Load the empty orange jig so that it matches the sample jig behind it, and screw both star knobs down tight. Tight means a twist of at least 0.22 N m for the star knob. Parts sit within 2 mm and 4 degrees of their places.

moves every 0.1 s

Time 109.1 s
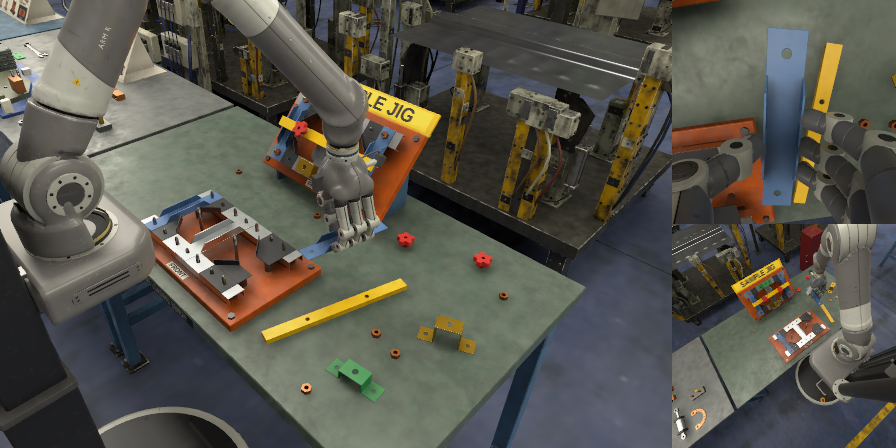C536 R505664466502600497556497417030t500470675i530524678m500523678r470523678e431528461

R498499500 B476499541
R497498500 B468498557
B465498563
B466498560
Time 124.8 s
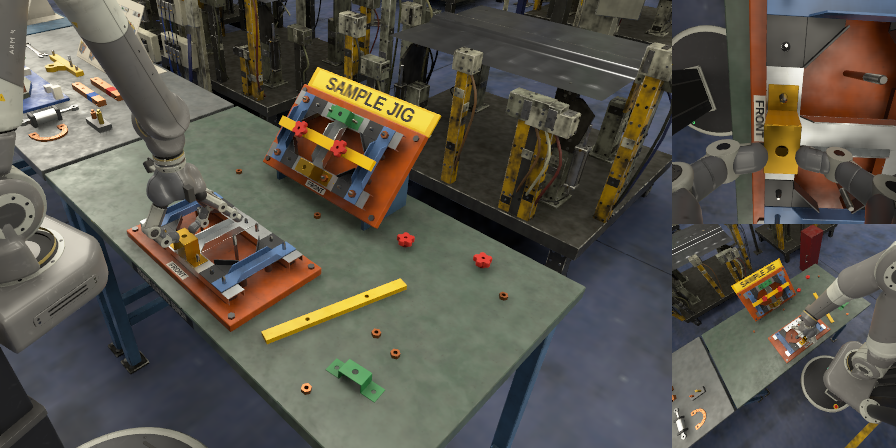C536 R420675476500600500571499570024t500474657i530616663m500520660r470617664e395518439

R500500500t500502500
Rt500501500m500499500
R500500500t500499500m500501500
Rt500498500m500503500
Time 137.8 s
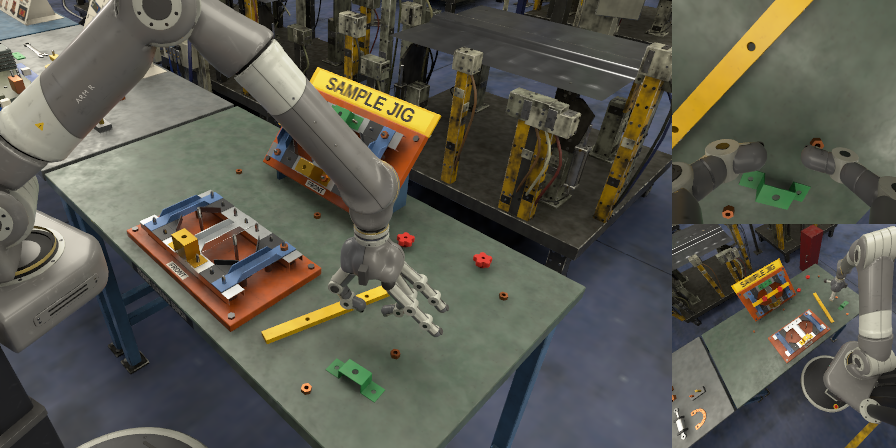C536 R522683426507600497595492469030t500473658i530624657m500525661r470623659e445547434

R528524468
R518523480500501499500
R509517491
hold
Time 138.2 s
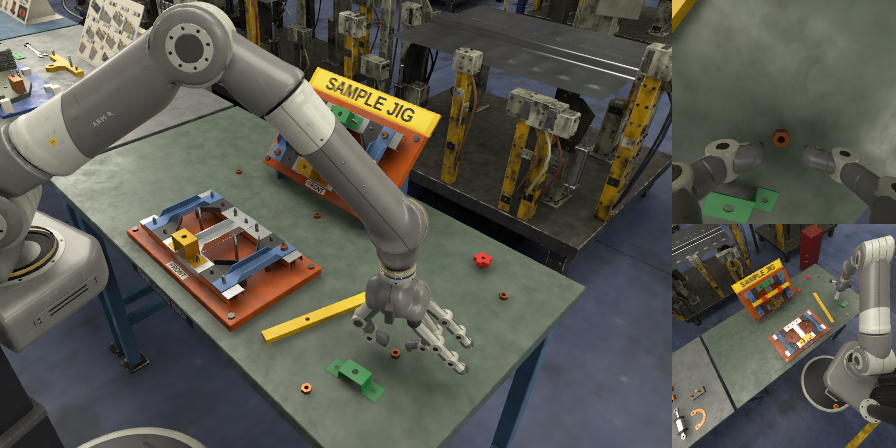C536 R531693416507600497594492468030t500473658i530624657m500525661r470623659e454557428

hold
hold
hold
hold
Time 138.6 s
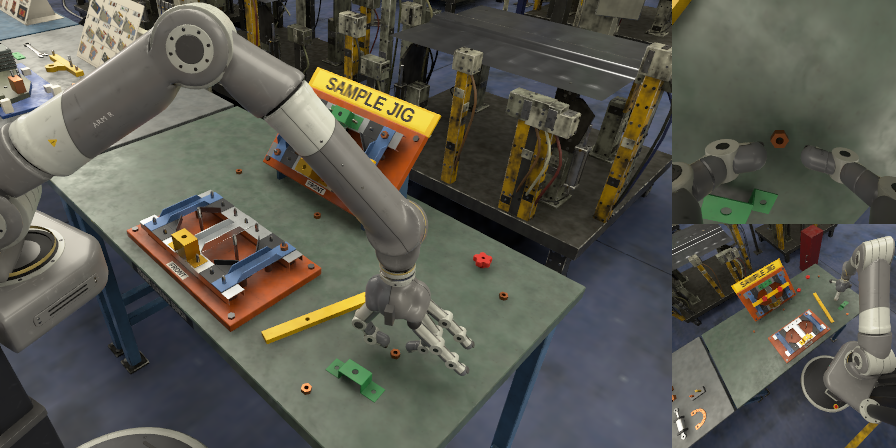C536 R531693416508600497594492468030t500473658i530624657m500525661r470623659e454557428

R500506500
R500511500500499499500
R500512500
R500509500
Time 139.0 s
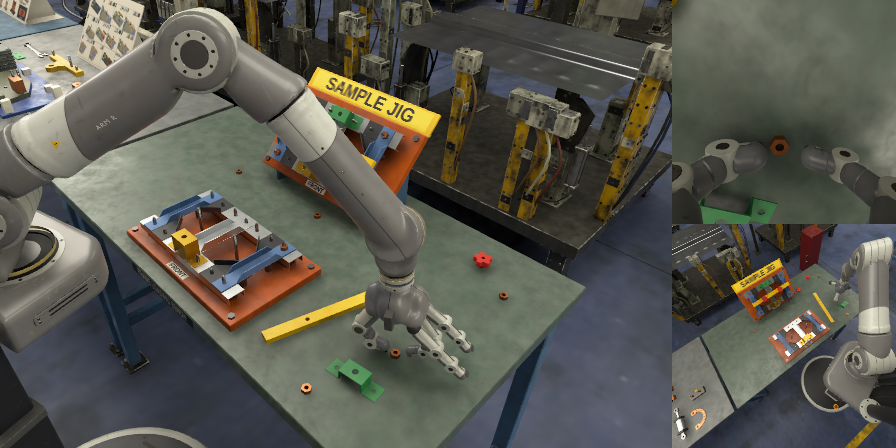C536 R531697416509600497595491469030t500473658i530624657m500525661r470623659e455559428

R500506501
R500504501t500506499m500495499r500502498
Rt500507499m500494499
Rt500506500
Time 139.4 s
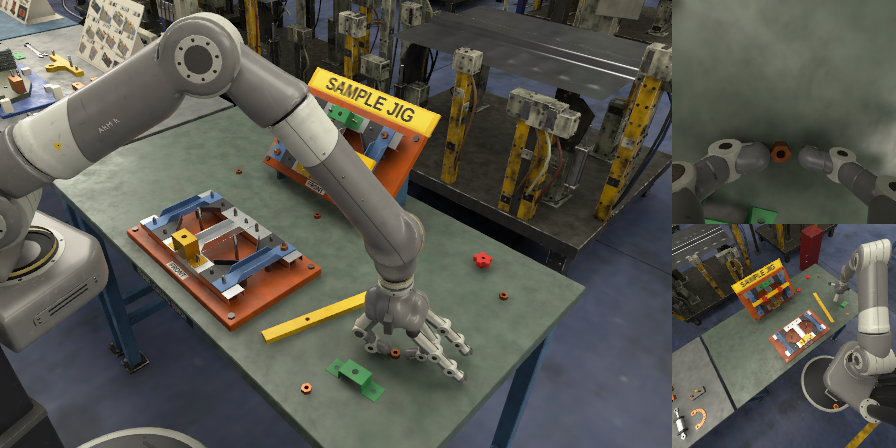C536 R531699416509600497595491469022t500476658i530624657m500522660r470622659e456560428

Rm500495500
Rt500502500m500495500
Rt500502500m500495500
Rt500504500m500499500
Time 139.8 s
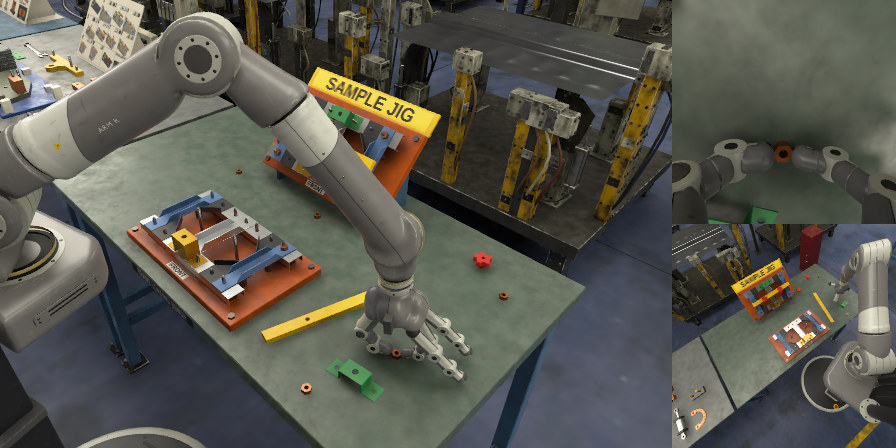C536 R531699416509600497595491469014t500479658i530624657m500517660r470622660e456560428

Rt500501498i500499501m500497498r500502498
Rt500501498i500496504m500496497r500499500
Rt500502498i500495504m500494497r500498501
Ri500493506m500495499r500499501
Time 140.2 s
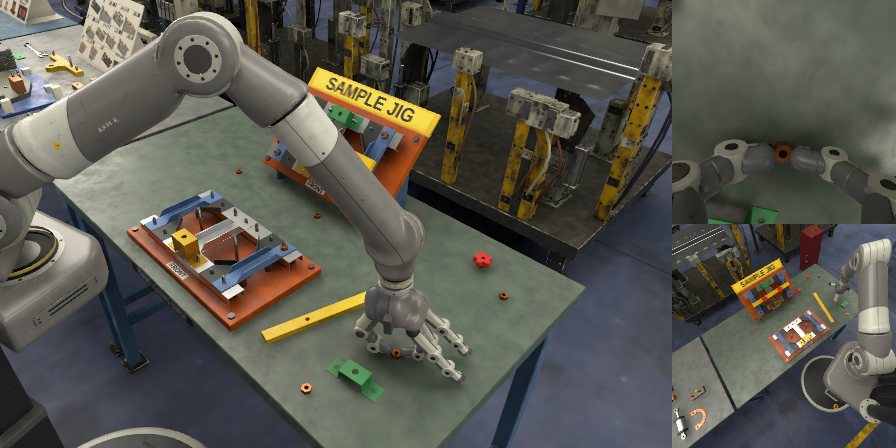C536 R531699416509600497595491469013t500480657i530621660m500516659r470617664e456560428

R500496500t500503499i500492506r500501499
R499491500i500493505m500494498r500501499
R497485501500501500500t500505498i500492505m500493497r500498501
R491481503500503500500i500492505m500492496r500495504
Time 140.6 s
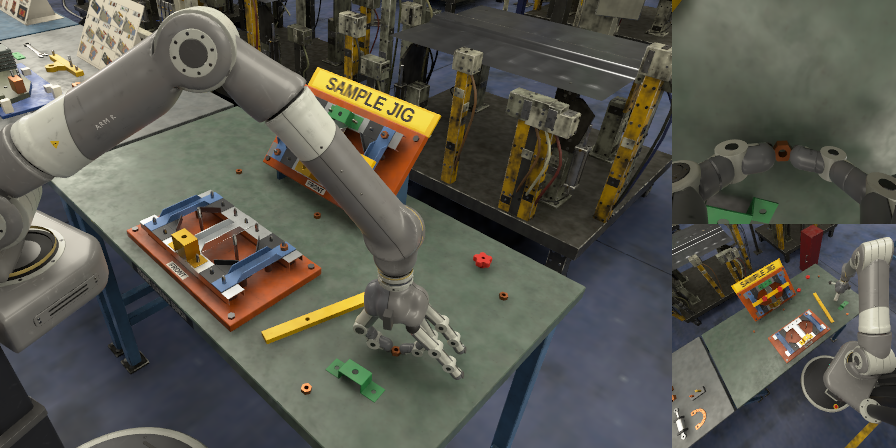C536 R531695416509600497594491468012t500480658i530612666m500515660r470616664e454557428

R478477509500507500500t500506498m500491496r500493505
R465476515499511500500t500506497i500494504m500490495
R454478520499515501500t500507497i500494504m500489495r500497502
R448482523500518501500i500493504m500488494r500496503
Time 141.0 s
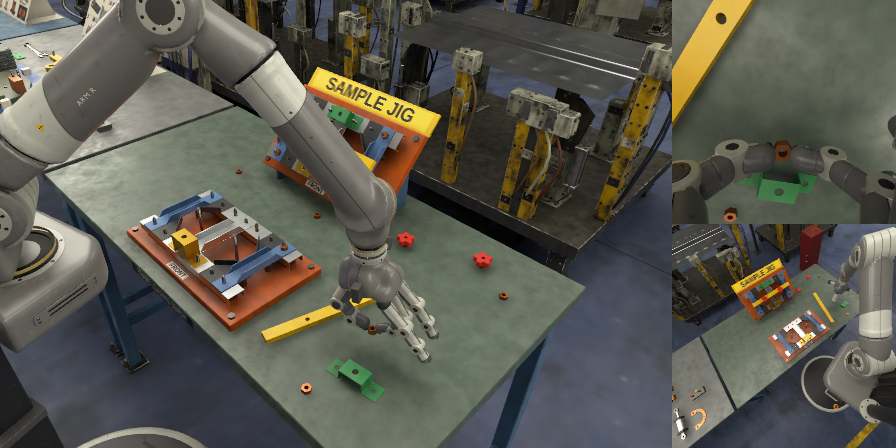C536 R517685422509600496588490454012t500480658i530604671m500516660r470610669e443545435

R446485523500518501500t500508496i500493504r500495503e463472519
R444487523500518501500i500494503r500497502
R443489523500519501500
R443490524500519501500i500497501r500498501
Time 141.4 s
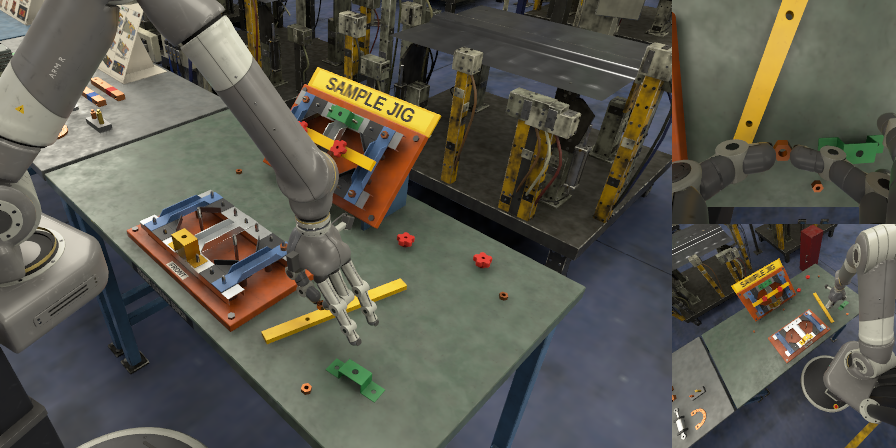C536 R492679431508600494572490431012t500480658i530597675m500515661r470606671e426533442

R444492524500519501500
R444493524500519501500
R445494524499519501500i500499500m500487493r500498501
R445495523499518502500
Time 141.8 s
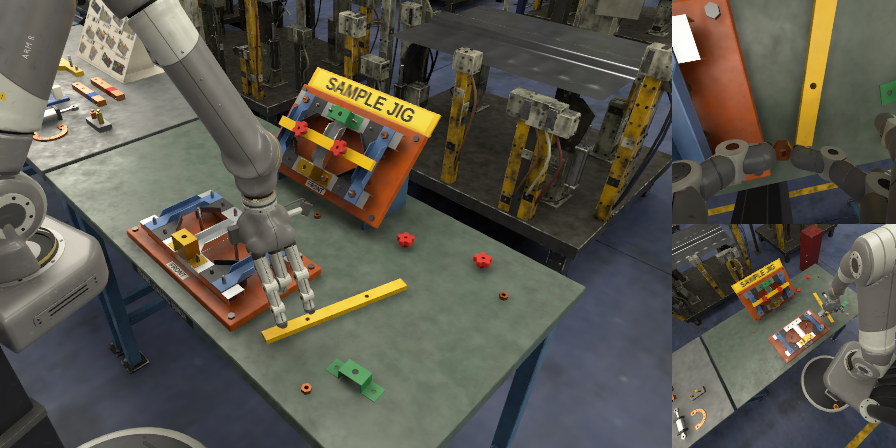C536 R468676441506600492549490413012t500480658i530595676m500515661r470603673e407526448

R448497522500517502500r500498501
R453499520500516501500
R464504515500512501500r500498501
R477507509500507501500
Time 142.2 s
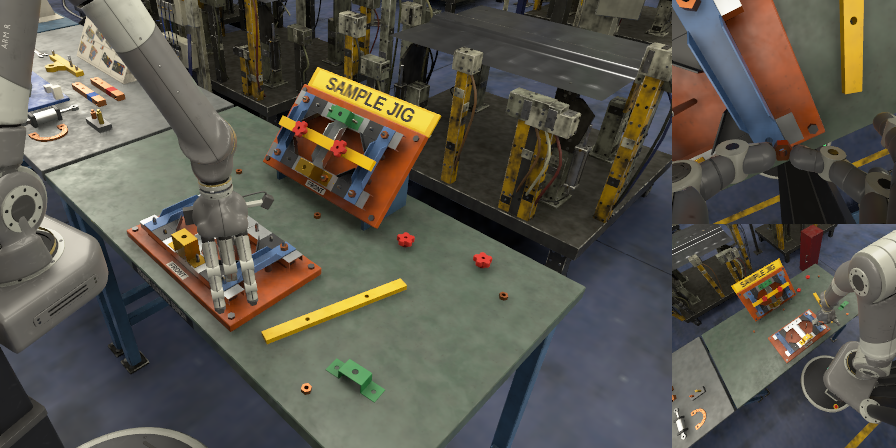C536 R447675449503600491528491404012t500480658i530594676m500515660r470601674e394522451

R490506504
R498502501500501501500r500498501
hold
hold
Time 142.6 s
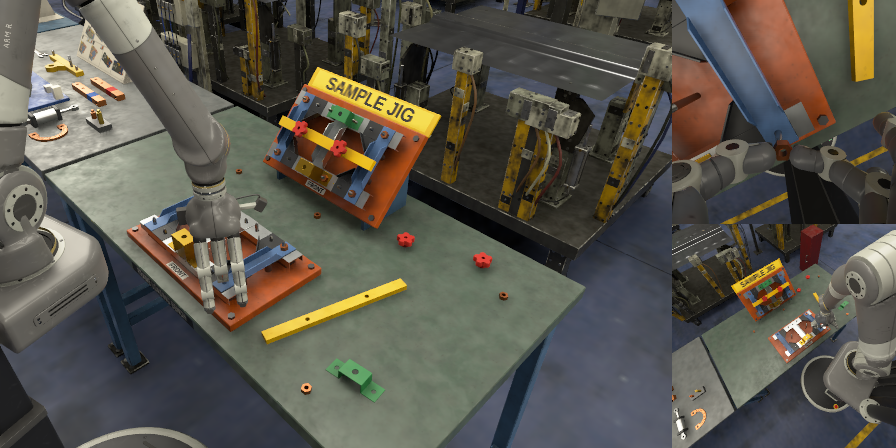C536 R445677450502600491525491403012t500480658i530594676m500515660r470599675e393523452

R501504502501501499500
R501509502502502499500
R501511501
R500511500
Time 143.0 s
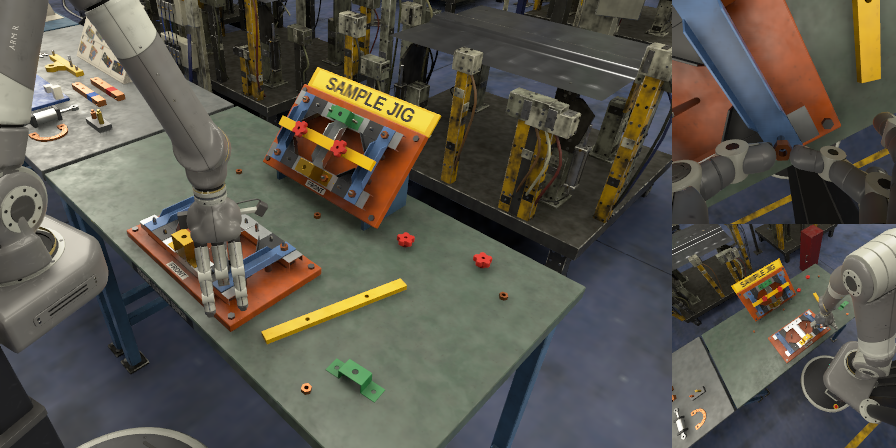C536 R445680451503600493523492403012t500480658i530594676m500515660r470599675e396524453

R500511500
R500510500
R500506500
hold
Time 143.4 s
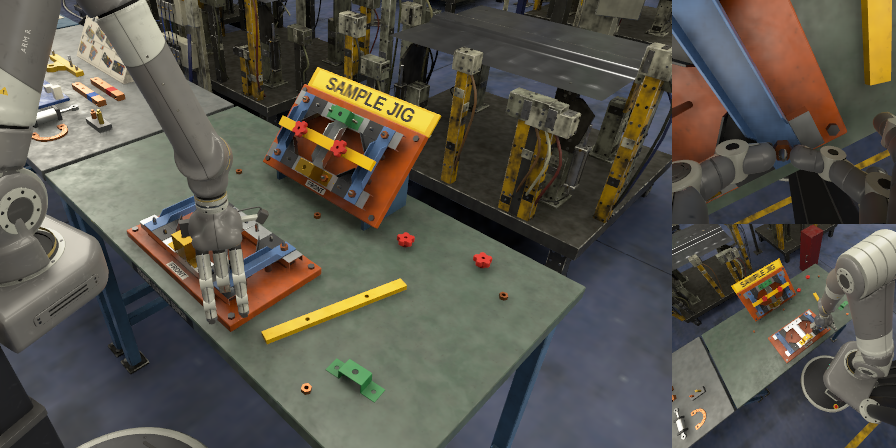C536 R445684451503600493523492403012t500481658i530594676m500516660r470599675e400526455

hold
Rt500504498m500493496
Rt500500499m500499500
R500500500500500499500t500498500m500501500
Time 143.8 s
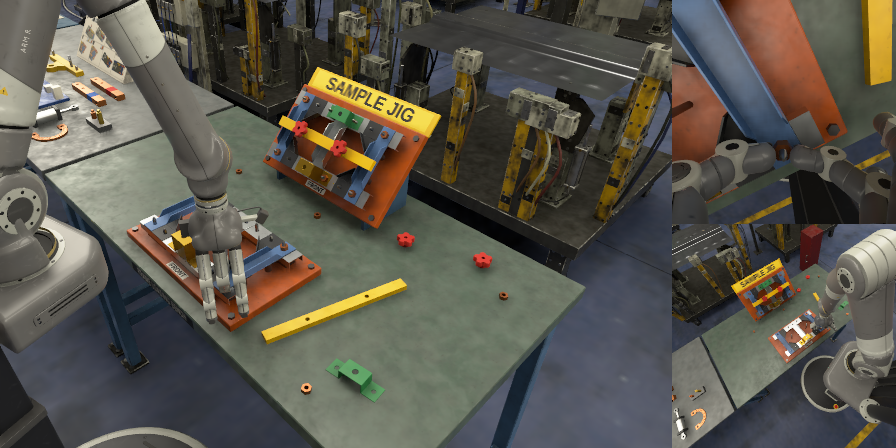C536 R445684451503600493523492403012t500480658i530594676m500515661r470599675e400526455

Rt500497500m500503500
R500500500500500500500t500496500m500505500
Rt500496500i500509496m500506500r500507496
Ri500516492r500515491
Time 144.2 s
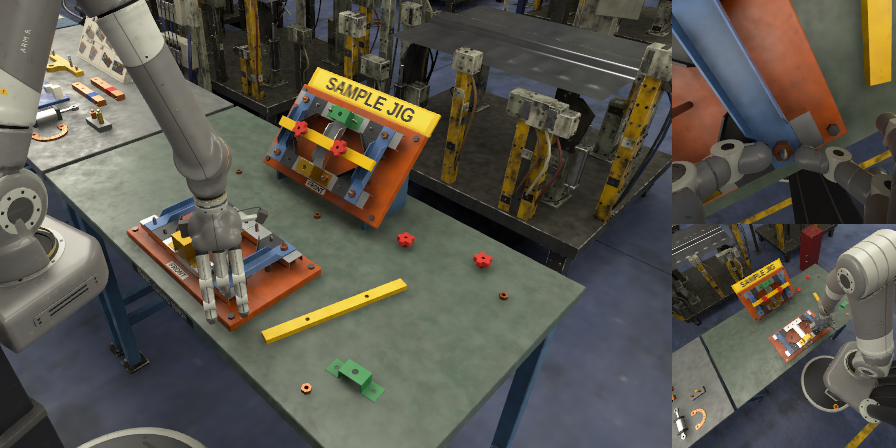C536 R445684451503600493523492403021t500476658i530599674m500521661r470603673e400526455

Rt500499500i500517491r500516490
Ri500516489r500513490
Ri500514489r500510492
R500494500i500511491r500509493
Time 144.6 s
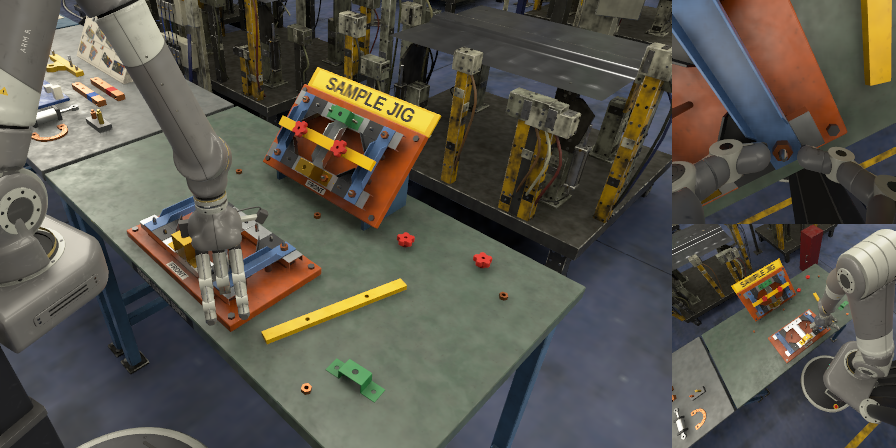C536 R445684451503600493523492403023t500476658i530619661m500522661r470620661e400526455

R500483500r500506495
R502477497500501500500
R507479491500502501500i500502499r500502498
R515487482499505502500t500497500m500503499
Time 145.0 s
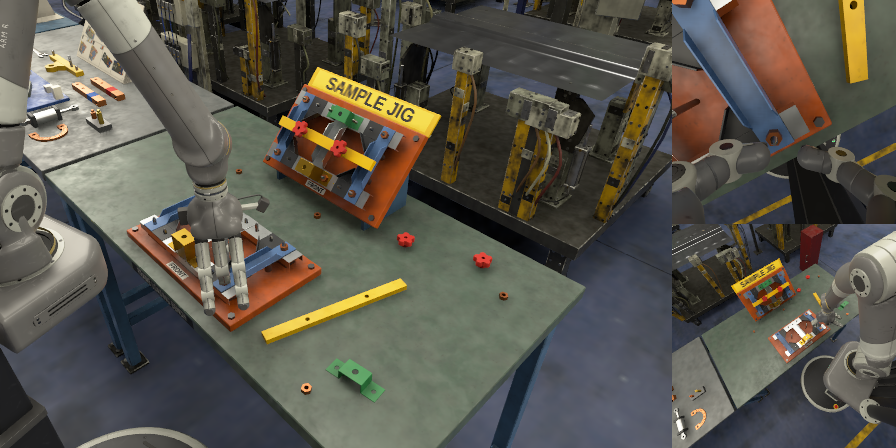C536 R447675448502600493520493402024t500476658i530625657m500522661r470622660e394522450

R525496470498508503500r500504496
R533503460499510503500t500497500m500503500
R537506453499512504500
R539507451499512504500r500504496
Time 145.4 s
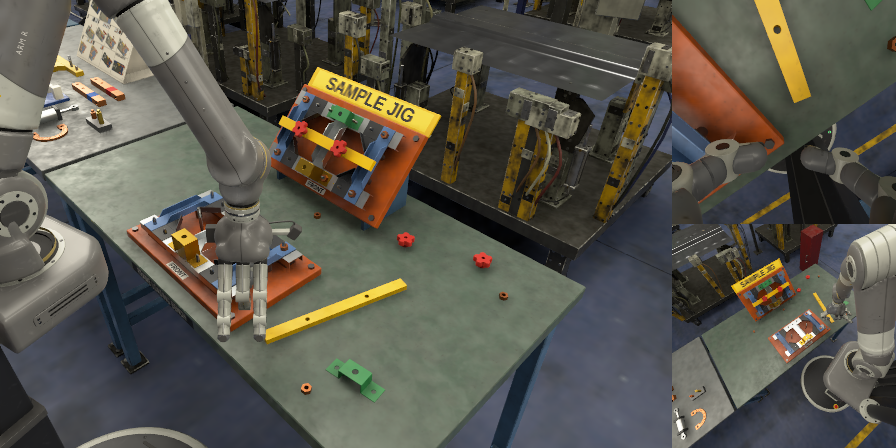C536 R462676430495600491505492400030t500473658i530625657m500525660r470622660e406526450

R539508451498512504500
R538511451498513504500
R538514451499513504500e551528488
R537519453500512503500
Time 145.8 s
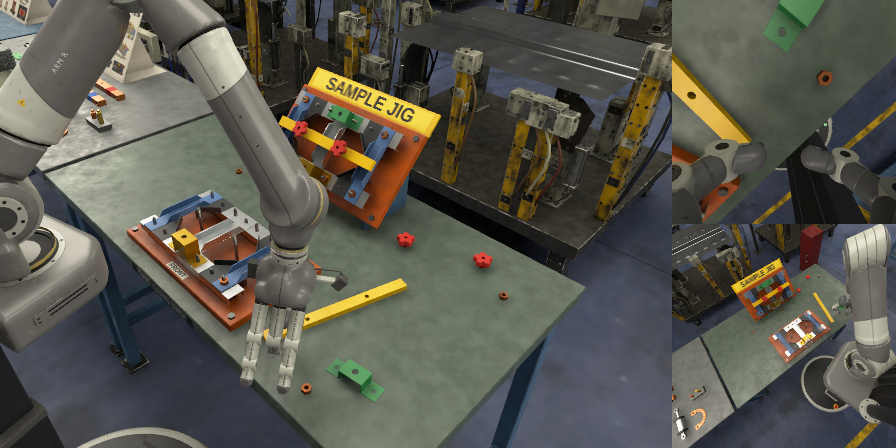C536 R479682409487599492486490402030t500472658i530625657m500526660r470622660e429537448

R534524457500511503500
R527525466500508502500
R517523479500505501500
R507516489
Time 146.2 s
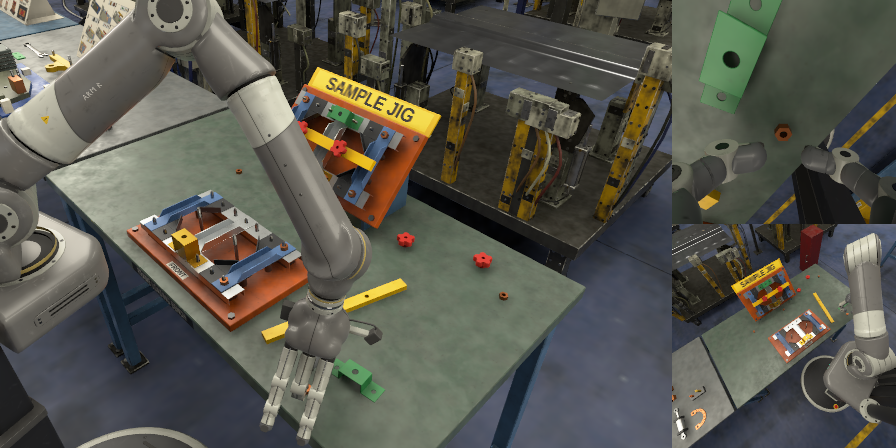C536 R489692396482598494476489404030t500472658i530625657m500526660r470622660e446552442

R502507497499501499500
hold
hold
hold
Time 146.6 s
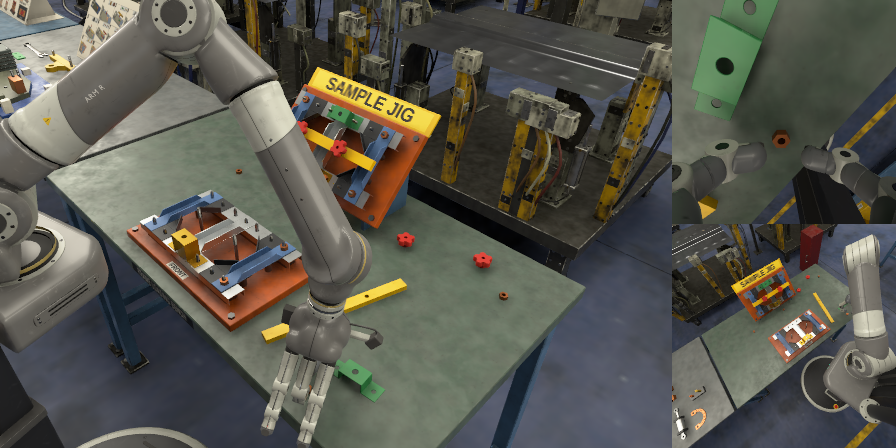C536 R490693396482598493475489404030t500472658i530625657m500526660r470622660e448553441

R499505500
R498510500500499500500
R498511500
R498509499
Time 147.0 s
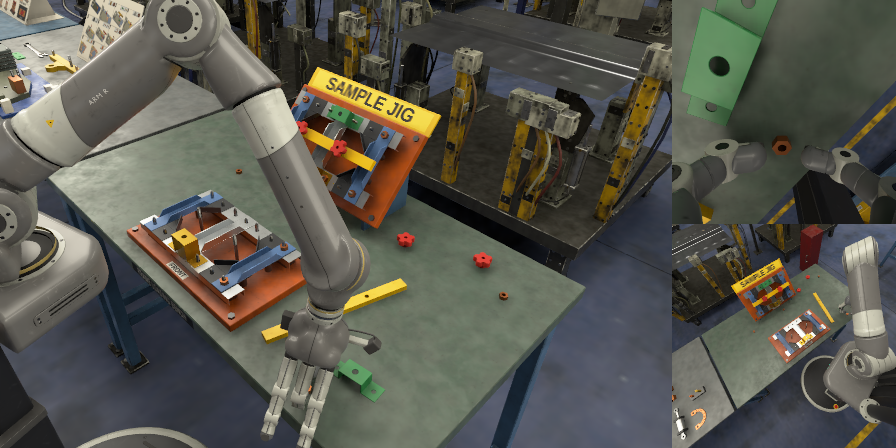C536 R489697396482598493476488404030t500472658i530625657m500526660r470622660e449555441

R498507499
R499504500t500505500m500496500r500503497
Rm500495500
R500500500t500505500m500495500
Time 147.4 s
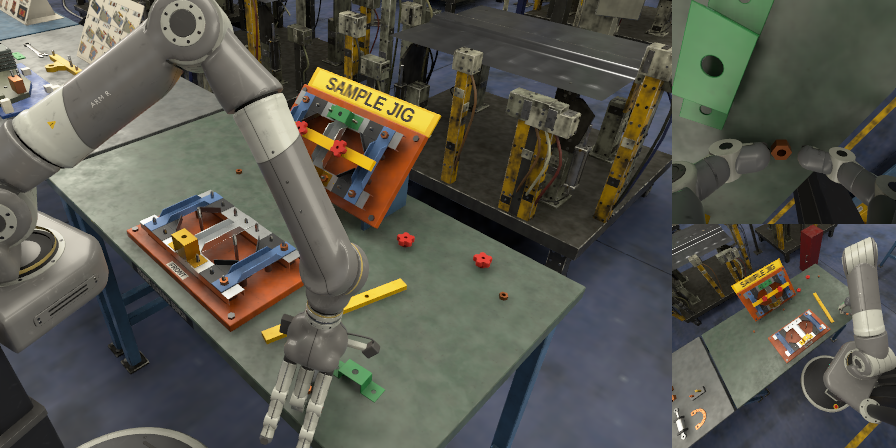C536 R489699396482598493476489404023t500476658i530625657m500522660r470621660e450556441

R500500500t500503500m500495500
Rt500503500m500495500
Rt500503500m500495500
Rt500503500m500495500
Rt500499500m500499500
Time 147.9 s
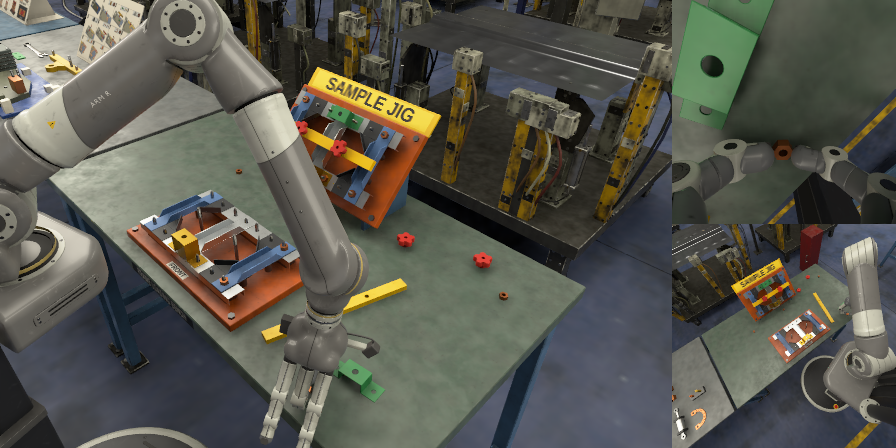C536 R489699396483598493476489404014t500479658i530625657m500516661r470621660e450556441

Rt500501498i500499501m500496497r500503498
Rt500502498i500496503m500495497r500500499
Rt500504498i500495504m500495498r500498501
Rt500503499i500495504r500494505
